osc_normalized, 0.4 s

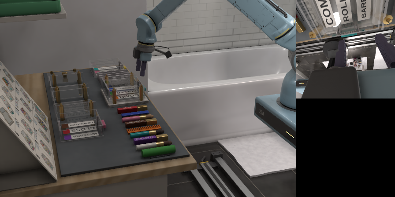R 556 -325 105, 16 1 -99, 0 -100 -1, 54. Base. Camera 966 1194 665, -25 -88 -39, -96 28 -1

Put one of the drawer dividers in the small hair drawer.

[0.158, -0.467, 0.041, 0.007, 0.142, -0.006, 0.74, 0.000, 0.000, 0.000]
